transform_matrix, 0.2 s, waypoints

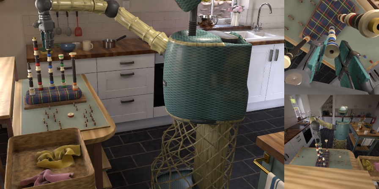R 844 -270 352, -1 -1 -100, 47 -88 0, 26. Base. Camera 724 1599 741, -22 -91 -36, -97 23 1
matrix: 0.880 0.474 -0.010 0.844 0.474 -0.881 -0.007 -0.270 -0.012 0.002 -1.000 0.352; gripper: 0.026
base: 0.000 0.000 0.000

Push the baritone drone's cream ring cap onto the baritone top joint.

matrix: 0.880 0.474 -0.009 0.844 0.474 -0.880 -0.007 -0.269 -0.012 0.002 -1.000 0.353; gripper: 0.041
